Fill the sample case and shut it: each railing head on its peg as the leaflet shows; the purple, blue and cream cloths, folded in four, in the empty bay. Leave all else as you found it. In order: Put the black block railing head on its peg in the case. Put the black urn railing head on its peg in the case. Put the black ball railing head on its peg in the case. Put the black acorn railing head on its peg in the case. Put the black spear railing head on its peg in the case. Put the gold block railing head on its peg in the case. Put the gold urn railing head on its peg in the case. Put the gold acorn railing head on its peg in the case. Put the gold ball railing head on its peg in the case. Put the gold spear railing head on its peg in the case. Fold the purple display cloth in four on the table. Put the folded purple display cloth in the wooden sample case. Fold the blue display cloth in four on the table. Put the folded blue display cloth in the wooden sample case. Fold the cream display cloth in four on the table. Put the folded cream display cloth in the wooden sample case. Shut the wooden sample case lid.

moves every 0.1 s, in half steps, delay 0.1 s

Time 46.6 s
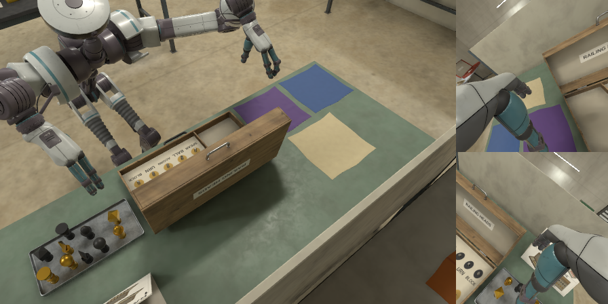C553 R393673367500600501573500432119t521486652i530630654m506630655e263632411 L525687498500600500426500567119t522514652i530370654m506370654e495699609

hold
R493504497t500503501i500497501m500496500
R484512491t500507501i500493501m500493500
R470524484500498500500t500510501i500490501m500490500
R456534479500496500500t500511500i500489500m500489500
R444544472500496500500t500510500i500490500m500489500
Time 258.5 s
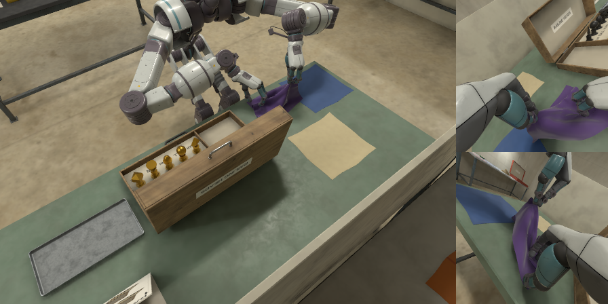C553 R527757525519598489585478451044t521526653i530589655m506590655e395726485 L567727524500600498481502598000t520453654i529442653m505440654e626715637

R497508507499480494500 L499510496
R496508509499478494500 L497512495
R494508510499478494500 L497510495e500498498
R496506507499478494500 L499510494
R496506507499478494500 L499508496
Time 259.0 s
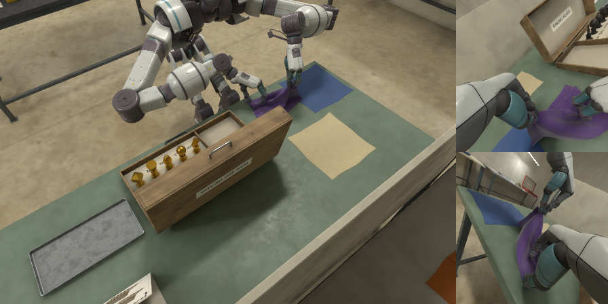C553 R527757527524597492591475467043t521526653i530589655m506590655e387725487 L566729522500600498481502598000t520453654i529442653m505440654e625716637

R497506507499478494500 L500508498
R497506507499478494500e469486509 L500504498
R497506505499478494500
R495506505499478494500
R492508508501480496500 L500502500
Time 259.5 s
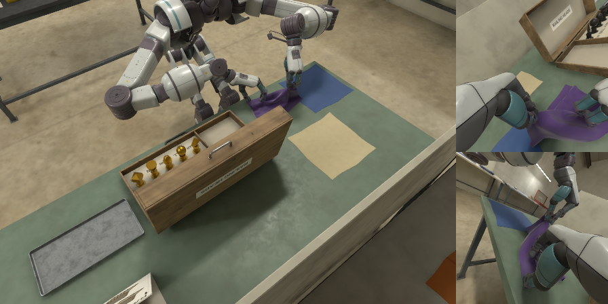C553 R527757528529596495595471486043t522526653i530589655m506590655e380721489 L566730522500600498481502598000t520453654i529442653m505440654e625716636

R488508509501484498500
R483506508500488500500
R481506508500490500500
R481506508501492498500
R481508508501492498500
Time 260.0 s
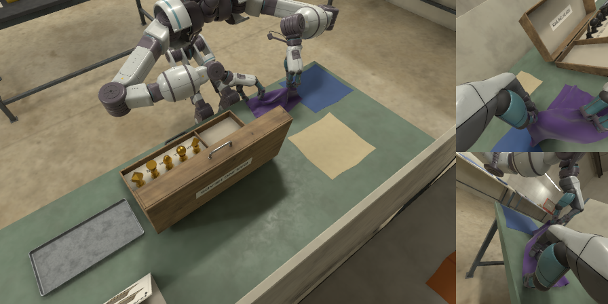C553 R524757531530595499595470499043t521526653i530589655m506590655e374718491 L566731522500600498481502598000t520453654i529442653m505440654e625716637

R481508508500490500500
R483508508500492500500
R487508507502494500500
R491508506502496500500
R495508503
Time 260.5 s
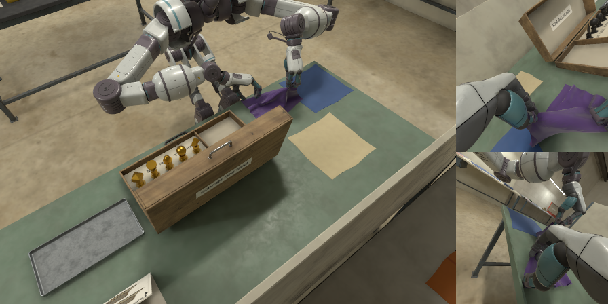C553 R520757533531595501595469505043t521527653i530589655m506590655e369716493 L566731522500600498481502598000t520453654i529442653m505440654e625716637

R496508501500498500500
Rt502491501
hold
hold
hold
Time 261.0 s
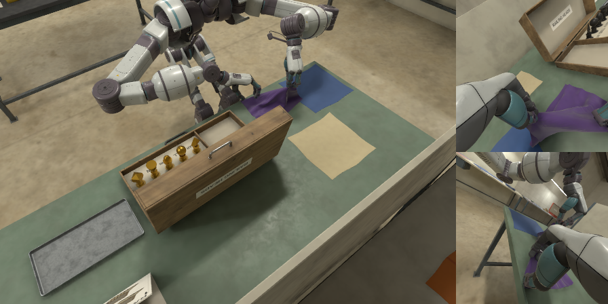C553 R519757533531595502595469507043t521527653i530589655m506590655e369716493 L566731522500600498481502598000t520453654i529442653m505440654e625716637

R498496500t502487501i500504500m500503500
R500486500500502500500t502483500i500507500m500506500
R503476493500508500500t501485500
R507472486503516503500t499496499
R510482481504526507500t498506500
R513492476504530507500t499509500e531500485
